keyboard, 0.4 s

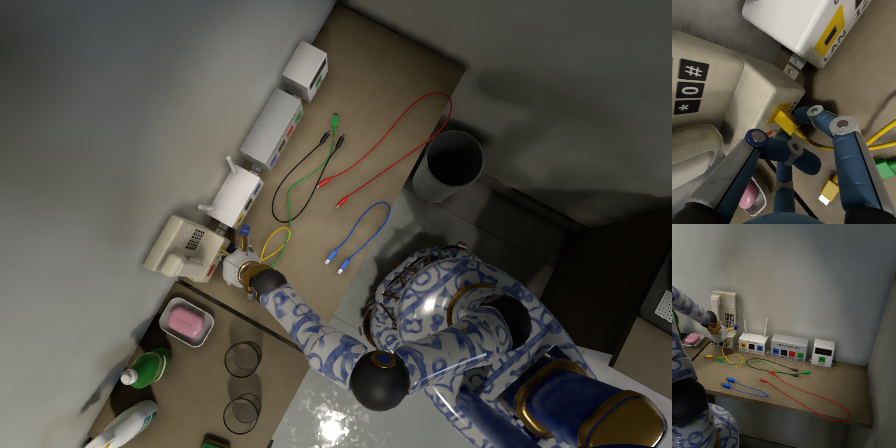R -277 1312 67, -53 80 29, 70 60 -38, 31, tips 0 28 103, 19 11 147, -18 11 147. Base. Camera 1360, -1 99 11, 100 1 0

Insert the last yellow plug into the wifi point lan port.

> d8 r25 s5 q9 j1 x1
